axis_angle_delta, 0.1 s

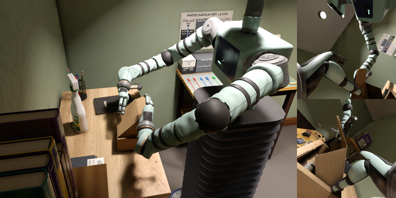R 499 -53 102, 19 51 -84, 15 83 54, 77, tips 13 -4 105, 18 84 106, 4 85 105. L 413 62 193, 4 -92 -38, 24 38 -90, 81, tips 13 9 104, 18 -86 105, 3 -87 105. Base. Camera 549 881 773, -15 -83 -54, -98 17 1

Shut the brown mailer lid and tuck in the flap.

right position: 0.1 0.0 -0.6; rotation: 0.87 -0.41 0.26 0.7; gripper: 8.0; thumb: -0.3 -0.9 -0.3; index: 0.0 0.1 0.0; middle: 0.0 0.0 0.0
left position: 0.6 -0.1 0.7; rotation: 0.17 0.98 0.01 2.1; thumb: 0.0 0.0 0.0; index: 0.0 -0.2 0.0; middle: 0.0 0.0 0.0
